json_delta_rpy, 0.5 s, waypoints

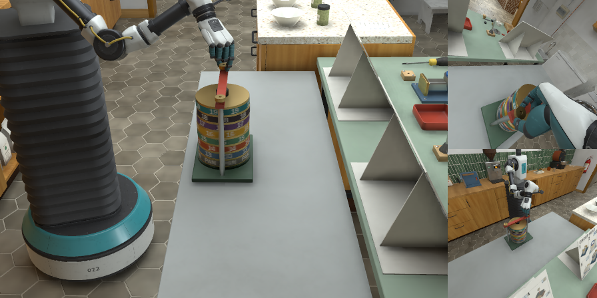R 512 -507 269, 1 1 -100, 35 -94 -1, 11, tips 16 28 124, 15 65 125, 7 44 64, -9 41 57, -21 41 51. Base. Camera 169 -1889 878, 20 82 -54, 97 -25 -2

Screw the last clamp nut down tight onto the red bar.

{"arm": {"position": {"x": 0.2, "y": 1.3, "z": 0.9}, "rotation": {"roll": -0.8, "pitch": 0.9, "yaw": -38.6}, "grip": 0.00, "thumb": {"thumb_x": 1.3, "thumb_y": 14.0, "thumb_z": -4.0}, "index": {"index_x": 3.0, "index_y": -17.1, "index_z": -5.5}, "middle": {"middle_x": 0.0, "middle_y": 0.4, "middle_z": -0.6}, "ring": {"ring_x": -1.1, "ring_y": 1.5, "ring_z": -0.9}, "little": {"little_x": 0.3, "little_y": 0.0, "little_z": -0.2}}, "base": {"forward": 0.1, "left": 0.0, "turn_left": 0.0}}
